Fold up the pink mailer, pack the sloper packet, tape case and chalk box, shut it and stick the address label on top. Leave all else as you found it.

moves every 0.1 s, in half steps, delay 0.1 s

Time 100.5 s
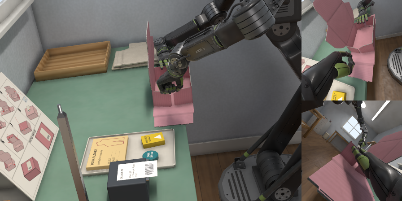C528 R495708696503578438517438423030t556604574i528644596m504653602r482645598l459621587e553656749 L497681597509600502556496417000t533422595i529390622m506460564r490462559l478462554e553596530

Ri500498502
Lt500502503i500499499m500500501
Rl501494507 Lt500518518i498493496m500499514r500501506l500501501
Ri501498502 Lt495561532i495486491m499480540r499495531l501503514
Ri501498503 Lt487593519i494483488m499440549r496460554l497484544
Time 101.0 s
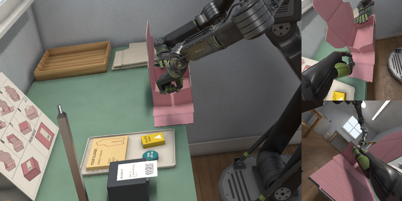C528 R495708696503578438517438423029t556604574i527644596m504653602r482645598l460623585e553656749 L497681597509600501556496417000t533426600i528389620m506460567r490463560l478462554e553596531

Lt484591497i495486489m499420532r496420544l493440546
Ri501498503 Lt487562481m499434507r497418517l488414517
Lt495529483m500466494r501447494l494431490
Lt497510491m500484493r502480492l499468482
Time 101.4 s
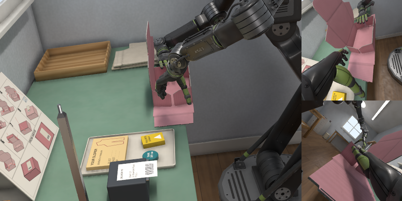C528 R495708696503578438517438423030t556604574i526644596m504653602r482645598l460624584e553656749 L497681597509600501556496417096t518526615i522371608m504386615r486394616l471411606e553596531

Rl500492509 Lt499503497r501489494l501490490
Lr500493496l500495494
Ll499496495
Rl500492509 L508502497500502500500t499500499
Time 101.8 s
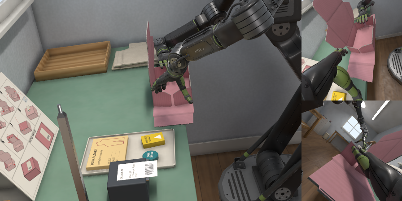C528 R495708696503578438517438423029t556604574i526644597m504653602r482645598l460625583e552656749 L497681597509600501556496417096t516537608i522370607m504370608r488370605l470377586e553596531

Ri502498502 L540522483502510503500l500499499
Rl500491509 L572542466505516506500
L587552456506518508500t500500499
Ri502498502 L587552456507520510500
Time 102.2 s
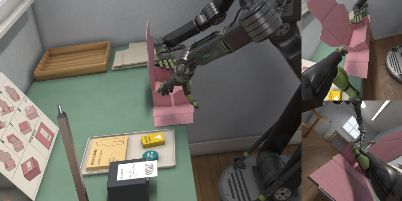C528 R495708696503578438517438423029t556604574i526643597m504653602r482645598l460624584e553656749 L504686594507600503551499414096t515536607i522370607m504370608r487369604l469375583e560599528

Rl500491509 L586552458504520509500
L584552459504520509500
Ri503499502 L586552458504520509500
L578554461504520509500
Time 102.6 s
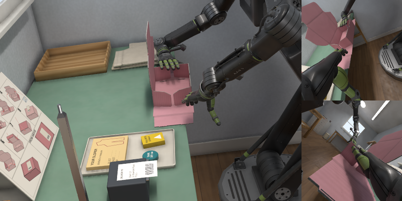C528 R495708696503578438517438423029t556604574i526643597m504653602r482645598l460622585e552656749 L522697585501600508538507408096t515536606i522370607m504370608r487369604l469375583e574602524

Ri503498502 L557568472505516506500
Ri503498502 L531582484505512506500
L506592495505510506500
Ri502498502l500493507 L490592503505508506500e476580521
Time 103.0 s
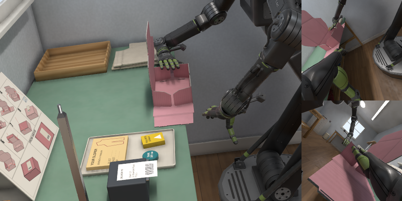C528 R495708696503578438517438423029t556604574i527644597m504653602r482645598l460622586e552656749 L534712579496599513527513405096t515536606i522370607m504370608r487369604l469375583e576606524

L474564509505504506500e486572521
Ri501497503 L461534512504502502500e489550518
L444510512501500502500e482534516
Rl501493507 L440498510e484522512
